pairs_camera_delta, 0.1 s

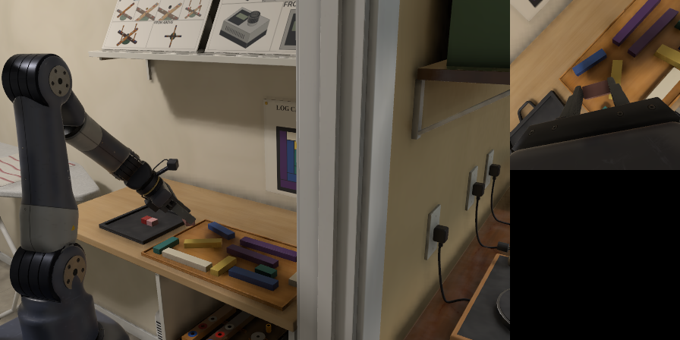R -181 120 1279, 64 61 47, 36 30 -88, 48. Base. Camera 591, -3 -95 -31

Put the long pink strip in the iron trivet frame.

position x=-35 y=-12 z=+41 rotation rx=+0.1 ry=-9.1 rz=-2.9 grip=-10 | base forward=+0 left=+0 turn_left=+0.0
